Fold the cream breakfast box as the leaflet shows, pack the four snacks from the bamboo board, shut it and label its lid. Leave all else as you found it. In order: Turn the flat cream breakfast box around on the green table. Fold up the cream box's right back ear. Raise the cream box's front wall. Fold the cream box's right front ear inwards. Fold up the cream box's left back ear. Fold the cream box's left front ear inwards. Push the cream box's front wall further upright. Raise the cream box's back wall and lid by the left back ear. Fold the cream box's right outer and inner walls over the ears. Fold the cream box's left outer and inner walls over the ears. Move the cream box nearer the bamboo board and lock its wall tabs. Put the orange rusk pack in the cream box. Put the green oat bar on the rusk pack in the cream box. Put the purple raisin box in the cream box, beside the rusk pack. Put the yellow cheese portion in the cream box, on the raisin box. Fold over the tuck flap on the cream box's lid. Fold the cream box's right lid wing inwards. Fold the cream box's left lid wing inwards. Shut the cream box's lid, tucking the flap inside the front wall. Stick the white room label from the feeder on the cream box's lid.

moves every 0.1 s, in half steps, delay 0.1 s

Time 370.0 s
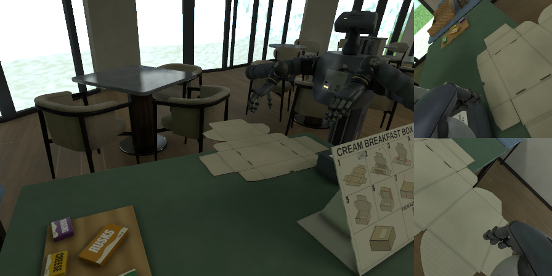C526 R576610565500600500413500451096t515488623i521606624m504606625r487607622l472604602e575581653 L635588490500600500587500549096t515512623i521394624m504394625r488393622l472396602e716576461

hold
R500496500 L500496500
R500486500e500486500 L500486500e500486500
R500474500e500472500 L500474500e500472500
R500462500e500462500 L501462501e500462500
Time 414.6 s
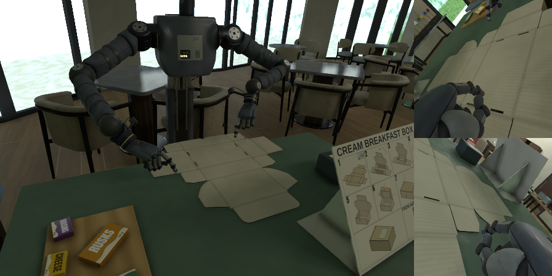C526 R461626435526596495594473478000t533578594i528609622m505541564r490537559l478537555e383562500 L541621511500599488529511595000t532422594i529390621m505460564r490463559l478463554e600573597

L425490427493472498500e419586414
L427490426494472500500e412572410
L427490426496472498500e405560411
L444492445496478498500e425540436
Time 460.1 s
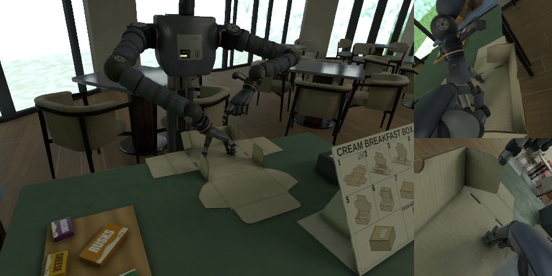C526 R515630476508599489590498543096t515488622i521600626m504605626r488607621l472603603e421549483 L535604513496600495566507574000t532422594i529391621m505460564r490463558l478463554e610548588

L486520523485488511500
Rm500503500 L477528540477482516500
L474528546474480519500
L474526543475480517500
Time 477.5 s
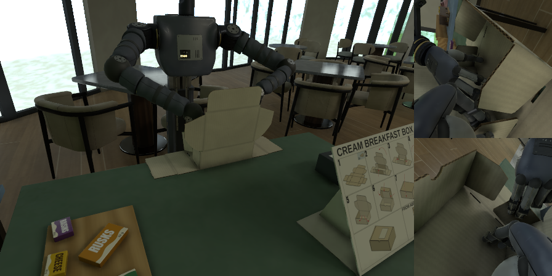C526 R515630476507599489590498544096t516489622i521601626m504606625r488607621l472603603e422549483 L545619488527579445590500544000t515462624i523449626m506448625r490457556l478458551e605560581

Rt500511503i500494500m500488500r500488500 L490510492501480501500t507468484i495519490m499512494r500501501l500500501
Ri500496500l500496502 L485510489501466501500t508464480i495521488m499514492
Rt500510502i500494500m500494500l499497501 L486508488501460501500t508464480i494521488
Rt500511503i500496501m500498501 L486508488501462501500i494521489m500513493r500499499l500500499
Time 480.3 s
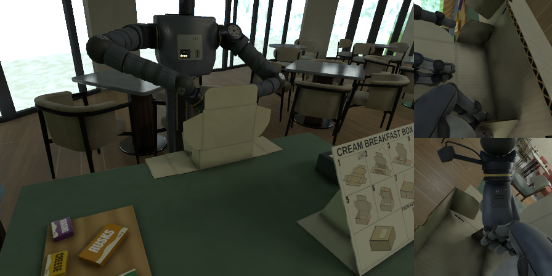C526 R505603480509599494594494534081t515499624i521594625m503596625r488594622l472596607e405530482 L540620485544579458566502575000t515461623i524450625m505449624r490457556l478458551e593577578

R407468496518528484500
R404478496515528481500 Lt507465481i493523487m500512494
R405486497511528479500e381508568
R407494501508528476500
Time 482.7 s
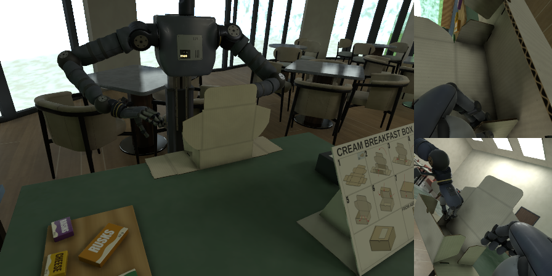C526 R449608485563575481573434480080t515499624i521594625m503595625r488594622l472596607e349556546 L540620485545579458566502575000t515461623i524450625m507449625r490457556l478458551e593577578

R458546517494518476500e529590617
R470534514495514483500e526564585
R490514504e513524532
hold
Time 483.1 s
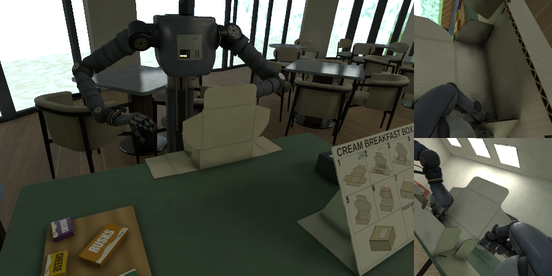C526 R443614488570566473562425476080t515499624i521594625m503595625r488594622l472596607e354569562 L540620485545579458566502575000t515461623i524450625m508449625r490457556l478458551e593577578

hold
hold
hold
hold
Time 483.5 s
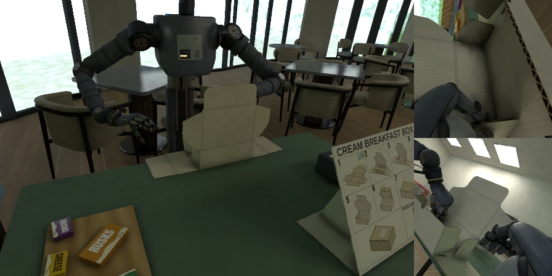C526 R443614487569567473562426476080t515499624i521594625m503595625r488594622l472596607e354569562 L540620485545579458566502575000t515461623i524450625m508449625r490457556l478458551e593577578

R503500497
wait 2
R493536504496512493500e537552553
R481574512491524484500e583600603
R475590517488528481500e617612613
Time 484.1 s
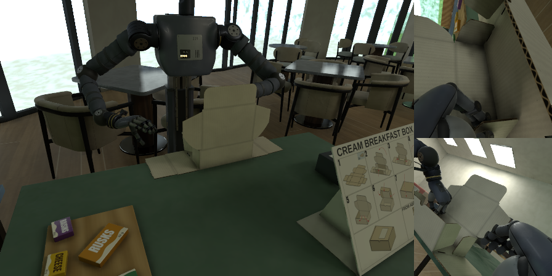C526 R441621488571562465556421473080t515499624i521594625m504595625r488594622l472596607e362579573 L540620485545579458566502575000t515461623i524450625m508449625r490457556l478458551e593577578

R478590515488528481500e630598589
R483590508489526483500e632582556
R489588502489524483500e625568521
R496584493491520484500e607556489
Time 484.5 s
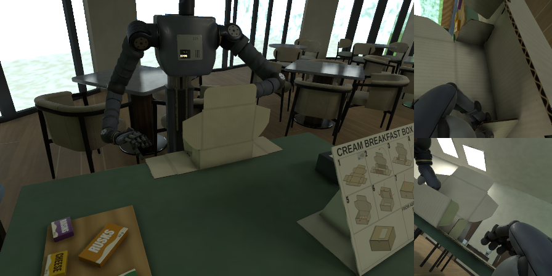C526 R437639490570548446538412472080t515499624i521594625m504595625r488594622l472596607e389597585 L541620485545579458566502575000t515461623i524450625m508449625r490457556l478458551e593577578

R505578485491516487500
R513562472493512490500
R517546463496508493500
R520526454497504497500
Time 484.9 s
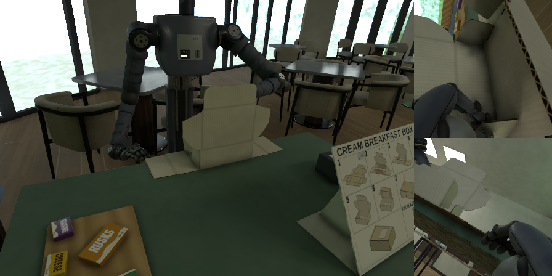C526 R439652484568538437527407474080t515499624i521594625m504595625r488594622l472596607e403605575 L540620485545579458566502575000t515461623i524450625m508449625r490457556l478458551e593577578

R523512452
R524506449
R522502453
R513500469
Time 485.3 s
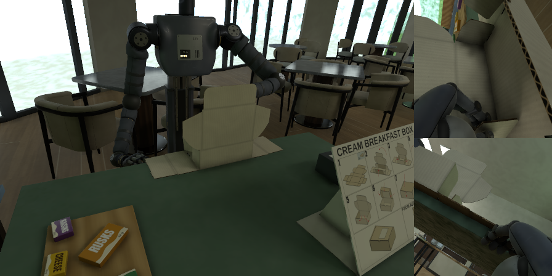C526 R444654474568537437527407475080t515499624i521594625m504595625r488594622l472596607e407607565 L540620485545579458566502575000t515461623i524450625m508449625r490457556l478458551e593577578

R505500487
hold
hold
hold
hold
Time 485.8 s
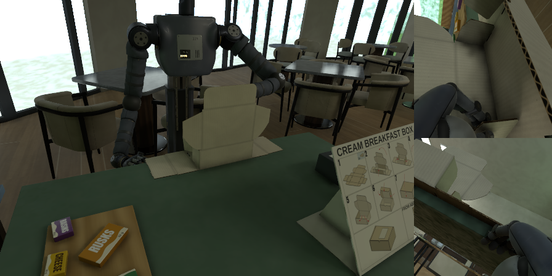C526 R444653473568537437527407474080t515499624i521594625m504595625r488594622l472596607e408607564 L540620485545579458566502575000t515461623i524450625m508449625r490457556l478458551e593577578

R499502499
hold
hold
R501502499
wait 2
R500484497e488496511
R499466496500498500500e479494522
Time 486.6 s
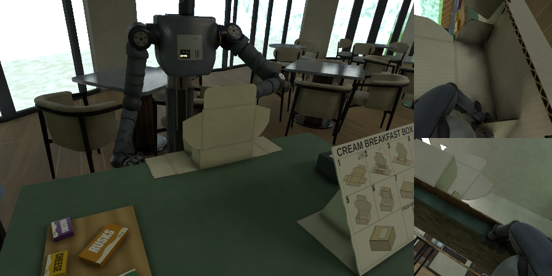C526 R444653473568537437527407474080t515499624i521594625m504595625r488594622l472596607e407607565 L540620485545579458566502575000t515461623i524450625m508449625r490457556l478458551e593577578

R497458497500496500500
R500452497501496501500r499504500
R502448496503494503500r499506500
R503442497504492504500r499507500
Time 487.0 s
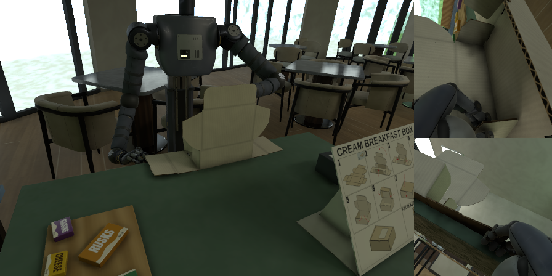C526 R443644473569539439529408474080t515499624i521594625m504594625r488590622l472596607e402605571 L540620485545579458566502575000t515461623i524450625m508449625r490457556l478458551e593577578

R510436499505488506500m501500500r499508500e479490525
R513432505507486507500r500501500e471486521 Lt508465481m497512494
R520428507507484510500r500498500e454480515
R526426511508482512500e442476507
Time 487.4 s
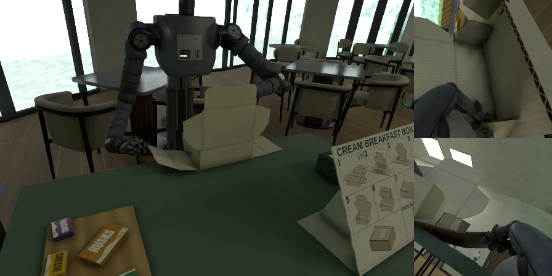C526 R445630474572545447536411473080t515499624i521594625m504593626r487597622l472596607e394602576 L541620485545579458566502575000t516461624i524450625m508450625r490457556l478458551e593577578

R535426514508482512500e438472500
R543428518508482515500
R553432522509482516500i500502500
R558438525509484516500
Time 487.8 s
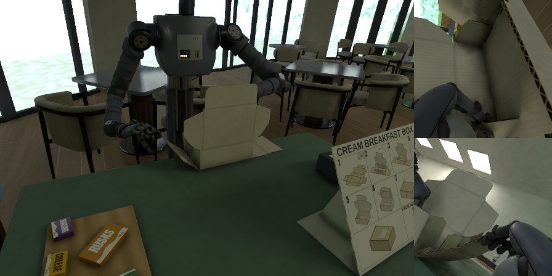C526 R453615478573555460549417474079t515499624i521593625m505594625r487595622l472596607e380595574 L541620485545579458566502575000t516461624i524450625m508450625r490457556l478458551e593577578

R564446528508486517500i500503500
R564454528508488517500e431448436
R543472518507494510500
R515492505503498503500
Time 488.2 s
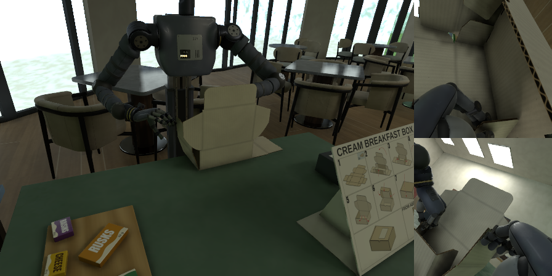C526 R466604485569566470561425474080t515499624i521594626m505594625r487595622l472596607e367585563 L541620485545579458566502575000t516461624i524450625m508450625r490457556l478458551e593577578

R504500499
hold
R496504496
R472520485496504493500
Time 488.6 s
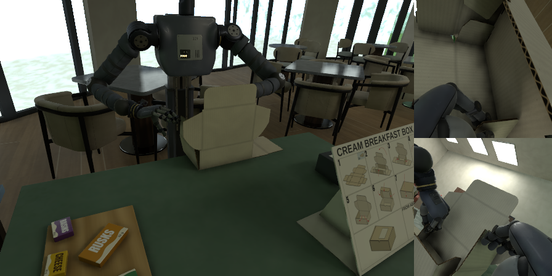C526 R467604485569567471561425474080t515499624i521595626m505594625r487595622l472596607e367586563 L541620485545579458566502575000t516461624i524450625m508450625r490457556l478458551e593577578

R449538474492508485500
R438550470492510483500
R440554470492510483500i501500500
R449562474494512487500e553532517
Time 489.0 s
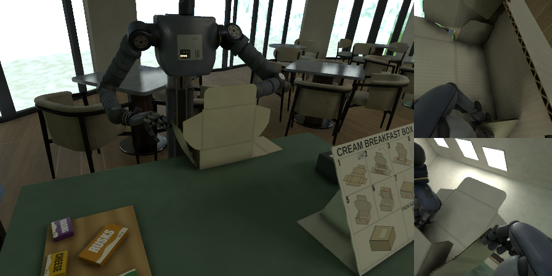C526 R456612480573558464552418474081t515499624i521595625m505594625r487595622l472596607e380595574 L541620485545579458566502575000t516461624i524450625m508450625r490457556l478458551e593577578

R457570477493512490500i501499500e546526506
R463574480495512491500i500499500e545526496
R467570479495510491500e543524485
R481552476497508494500
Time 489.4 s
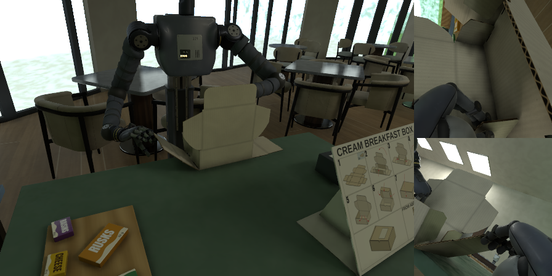C526 R446626475574549455542413474080t515499624i522594626m505594625r487595622l472596607e390601573 L541620485545579458566502575000t516461624i524450625m508450625r490457556l478458551e593577578

R494526476
R508492485
R517462498503498503500
R528444507503494506500
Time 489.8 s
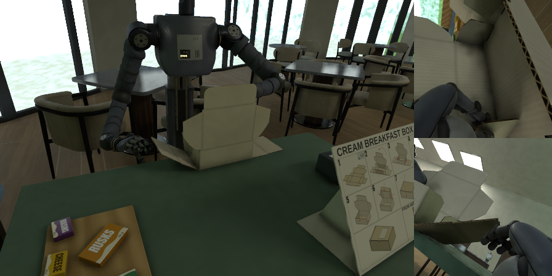C526 R446628471574547452540412474080t515499624i521594625m505594625r487595622l472596607e392601571 L541620485545579458566502575000t516461624i524450625m508450625r490457556l478458551e593577578

R535438514504490507500e459478508
R540436517507488510500 Lm497513493
R546438520508488515500
R553444522508488515500 Lm498512494
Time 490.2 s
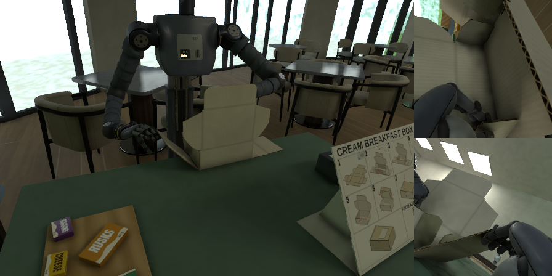C526 R453615475574554460548416474080t515499624i521594626m505594625r487595622l472596607e381596571 L540620485545579458566502575000t515461623i524450625m505449625r490457556l478458551e593577578

R557454524508488515500 Lm501508496
R558460525508490515500e441460453 Lm503507497
R555464525508492515500e440454443
R533478516504494510500e464468460 Lm501509496
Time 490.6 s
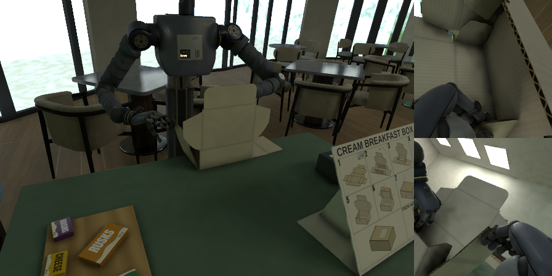C526 R465606481570565469559424473080t515499624i521593626m505594625r487595622l472596607e369587562 L541620485545579458566502575000t515461623i524450625m506449625r490457556l478458551e593577578

R513492505e489490485 Lm499511495
Ri500502500 Lm498512494
Ri500502499
Lm500510495
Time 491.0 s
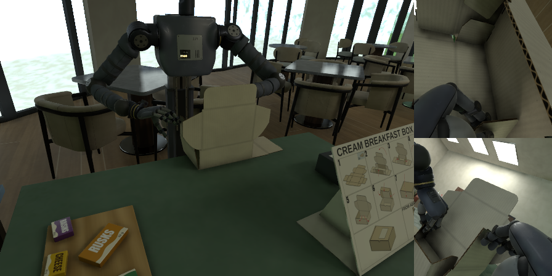C526 R468604483568567471562426474080t515499624i521594626m505594625r487595622l472596607e368586560 L540620485545579458566502575000t515461623i524450625m503449625r490457556l478458551e593577578

Ri500502499e516514515 Lm503507497
Re533528527
Re542536532 Lt508466482m500510495
Re547536530
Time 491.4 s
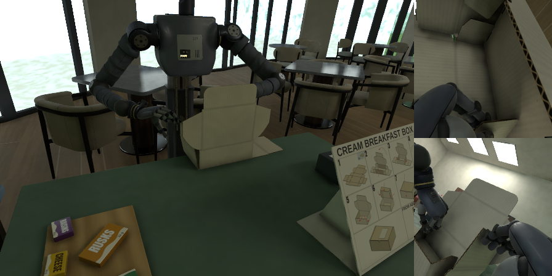C526 R468604483568567471561426474080t515499624i521595625m505594625r487595622l472596607e373591564 L541620485545579458566502575000t515461623i524450625m505449625r490457556l478458551e593577578

Ri501501501e547534528
Lm498512494
hold
Ri501500500
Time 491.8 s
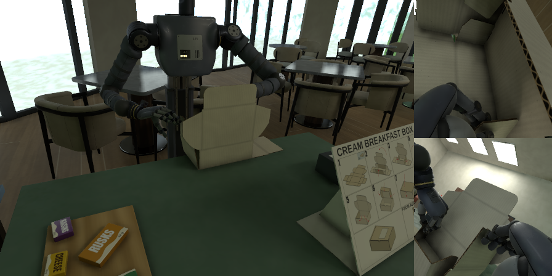C526 R468604483568567471561426474081t515499624i521595626m505594625r487595622l472596607e379595568 L541620485545579458566502575000t515461623i524450625m504449625r490457556l478458551e593577578

Lm502508496
hold
L507512499
L506506497t508466482i493524486m501510495
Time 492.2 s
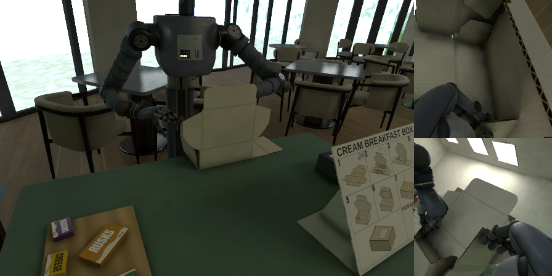C526 R468604483568567471561426474080t515499624i521595626m505594625r487595622l472596607e379595568 L541620485545579458566502575000t515461623i524450625m504449625r490457556l478458551e593577578

R506502500i500499500 L504500496
R514500506501502501500 L504500496
R522498512503504503500 L503502500503500500500
R530498518503504506500
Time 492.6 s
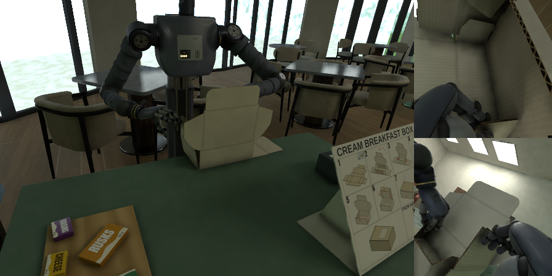C526 R469604484568567471562426473080t515499624i521594626m505594625r487595622l472596607e379595568 L541619484545580459566502575000t515461623i523450625m504449626r490457556l478458551e593576577

R539498522503506506500
R541500525503508506500e512506508 Lt507466482m501512493
R540502523503508506500i500500499
R525500515501506504500i500502499
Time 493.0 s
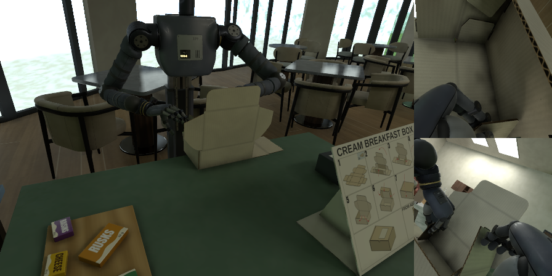C526 R477604488563571469563429468079t515499624i521593626m505594625r487595622l472596607e381596569 L541619484545580459566501575000t515461623i523450625m508449626r490457556l478458551e594576577

R510500505 Lm496513492
hold
hold
Ri501502500
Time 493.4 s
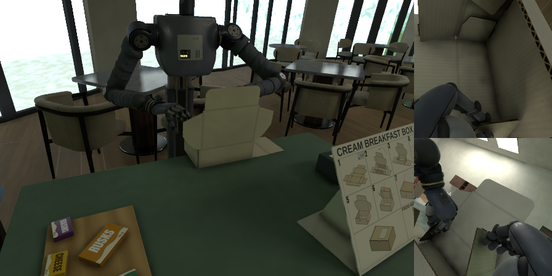C526 R479604489562572468563430467080t515499624i521594625m505594625r487595622l472596607e382597570 L541619485545580459566501575000t515461623i523450625m507449625r490457556l478458551e594576577

hold
R508504509501504501500
R519510521501510504500i501501501
R526516528503514506500
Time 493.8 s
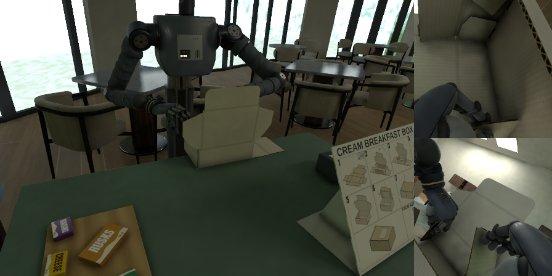C526 R480605491560572466563431464081t515499624i521596625m505594625r487595622l472596607e386598574 L541619484545580459566501575000t515461623i523450625m507449625r490457556l478458551e594576577

R527516527503516506500 L501504501
R524518524505514506500i501499500
R522520518505512506500e557508548
R515518511503508506500i501498500e534502528
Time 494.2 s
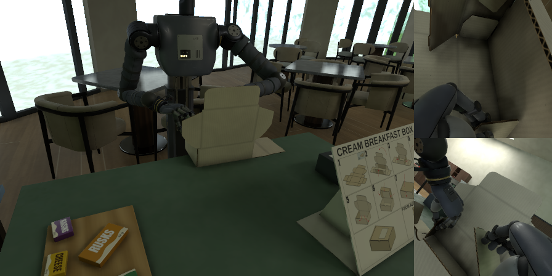C526 R485609496553576462561435455082t515499624i521597625m505594625r487595622l472596607e399601587 L541619485545580459566501575000t515461623i523450625m507449625r490457556l478458551e594576577

R508510506501504504500e514500512
Ri501497501
Ri501496501
Rm499499500l500501500
R504504499500496503500t500509500i500490500m499491500r500491500l500494502
